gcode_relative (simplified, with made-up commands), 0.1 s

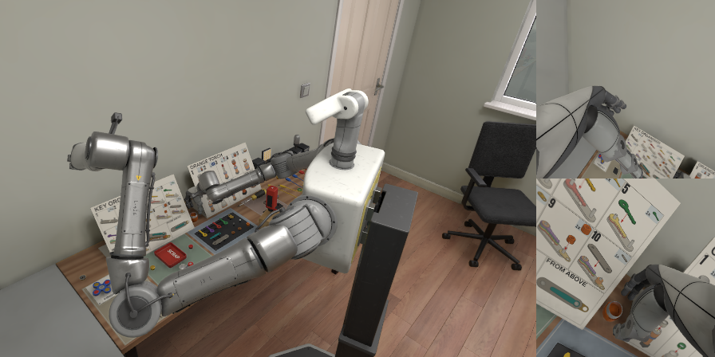R 768 -257 75, -1 0 -100, 95 -32 -1, 55, tips 13 15 134, 26 86 135, 7 87 135, -11 43 71. L 642 279 648, 27 -73 -62, -92 -38 5, 104, tips 9 10 133, 25 -112 135, 6 -113 135, -11 -113 131. Base. Camera -114 878 1152, 34 -77 -53, -90 -43 5

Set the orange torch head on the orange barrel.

T1 G91 G1 X0.9 Y0.1 Z-3.2 A-0.1 B0.2 C1.4 S55.2
